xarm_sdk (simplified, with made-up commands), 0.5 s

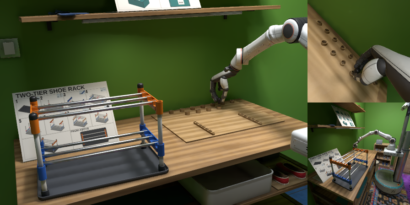R 887 1 70, 0 0 -100, 96 26 0, 18, tips 21 45 177, 34 84 179, 9 85 178, -14 57 85, -30 57 77. Base. Camera -603 1044 602, 88 -37 -29, -40 -92 -4
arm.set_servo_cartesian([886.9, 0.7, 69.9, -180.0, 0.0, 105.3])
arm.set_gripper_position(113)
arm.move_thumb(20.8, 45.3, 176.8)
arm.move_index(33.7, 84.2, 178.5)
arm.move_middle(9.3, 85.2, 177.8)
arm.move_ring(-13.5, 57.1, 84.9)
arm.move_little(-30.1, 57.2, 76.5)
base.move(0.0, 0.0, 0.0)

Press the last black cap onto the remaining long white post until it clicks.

arm.set_servo_cartesian([873.2, 18.3, 77.1, -179.8, -0.1, 106.1])
arm.set_gripper_position(18)
arm.move_thumb(21.9, 51.9, 175.2)
arm.move_index(32.7, 79.3, 177.3)
arm.move_middle(8.8, 82.7, 176.5)
arm.move_ring(-14.2, 60.6, 81.2)
arm.move_little(-30.1, 58.3, 74.4)
base.move(0.0, 0.2, 0.0)
